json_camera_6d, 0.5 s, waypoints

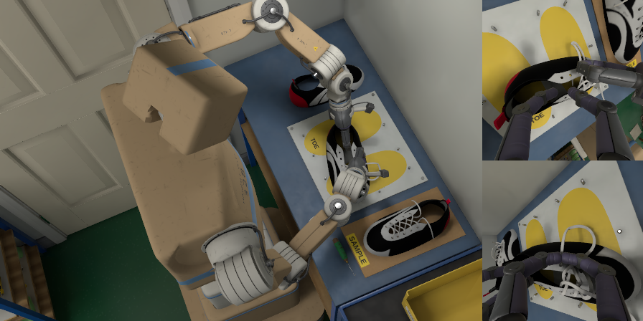R 357 10 1714, 35 -24 90, 12 97 21, 0, tips 0 -8 130, 0 5 132. L 309 -52 1708, 25 68 69, -8 72 -69, 15, tips 0 16 146, 0 -15 146. Base. Camera 1660, -12 -41 -90
{"right": {"position": [0.357, 0.010, 1.714], "rotation": [0.928, -0.030, -0.371, 0.116, 0.970, 0.213], "gripper": 0.000, "thumb": [0.000, -0.008, 0.130], "index": [0.000, 0.005, 0.132]}, "left": {"position": [0.309, -0.052, 1.708], "rotation": [0.965, -0.121, -0.234, -0.076, 0.721, -0.689], "gripper": 0.015, "thumb": [0.000, 0.016, 0.146], "index": [0.000, -0.015, 0.146]}, "base": [0.000, 0.000, 0.000]}

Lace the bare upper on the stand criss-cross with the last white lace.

{"right": {"position": [0.357, 0.010, 1.714], "rotation": [0.928, -0.030, -0.371, 0.117, 0.970, 0.212], "gripper": 0.000, "thumb": [0.000, -0.005, 0.128], "index": [0.000, -0.001, 0.128]}, "left": {"position": [0.311, -0.047, 1.718], "rotation": [0.966, -0.124, -0.229, -0.074, 0.713, -0.698], "gripper": 0.016, "thumb": [0.000, 0.017, 0.146], "index": [0.000, -0.016, 0.147]}, "base": [0.000, 0.000, 0.000]}
